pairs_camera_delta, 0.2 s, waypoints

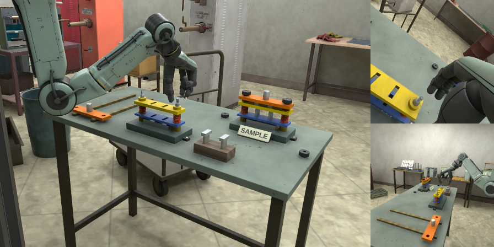R -24 -100 1190, -2 92 38, 56 -31 77, 59, tips 19 17 148, 31 95 150, 9 95 150, -13 48 79. Base. Camera 507, 4 -93 -36

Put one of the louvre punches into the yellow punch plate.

position x=+35 y=+20 z=-31 rotation rx=+0.4 ry=+0.1 rz=-0.3 grip=-1 thumb thumb_x=+0 thumb_y=+0 thumb_z=+0 index index_x=+0 index_y=+1 index_z=+0 middle middle_x=+0 middle_y=+0 middle_z=-1 ring ring_x=+0 ring_y=+0 ring_z=+0 | base forward=+0 left=+0 turn_left=+0.0
